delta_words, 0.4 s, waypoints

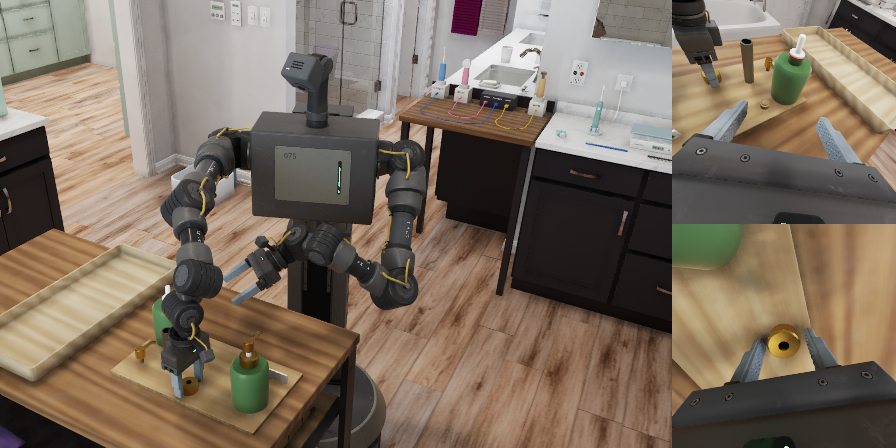R -302 1049 1142, 0 100 0, -51 0 -86, 56. L -230 941 1377, -81 50 -31, -36 0 93, 97. Base. Camera 1078, 2 48 88, 100 -4 0

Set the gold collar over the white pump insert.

R left 1 close 19 L right 0 B500500500
